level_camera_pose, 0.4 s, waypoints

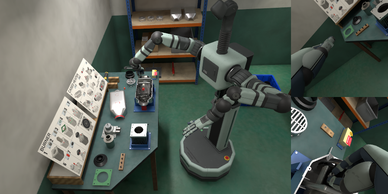R -124 1107 1440, 5 98 -20, 36 17 92, 0, tips 12 30 104, 13 48 105, 5 37 59, -8 34 53. L 217 907 693, 1 100 0, 98 -1 20, 25, tips 46 -87 63, 22 -121 81, 4 -129 85, -15 -122 82. Base. Camera 2060, -5 68 73, 100 7 0
R469777610505598480536517592000t500500500i500500500m500500500r500500500 L554727423501600500598499520025t500500500i500500500m500500500r500500500 B500500500

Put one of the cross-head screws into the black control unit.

Rt500502499i500499499 L554727423501600500598498520025i500499499
